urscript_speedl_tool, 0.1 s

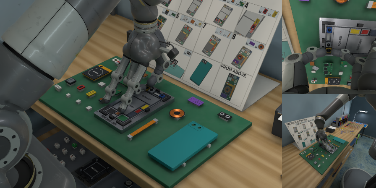R 1 659 1023, 0 100 0, -70 0 -71, 11, tips 0 -19 158, 30 119 162, 0 16 160, -30 119 162. Base. Camera 692, -1 55 83, 100 2 0

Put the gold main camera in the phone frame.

speedl(in_tool([0.000, 0.000, 0.000, 0.00, 0.00, 0.00]), a=5)
rq_move(232)
set_thumb([0.000, 0.000, 0.000])
set_index([0.000, 0.000, 0.000])
set_middle([0.000, 0.000, 0.000])
set_ring([0.000, 0.000, 0.000])
set_base([0.000, 0.000, 0.00])
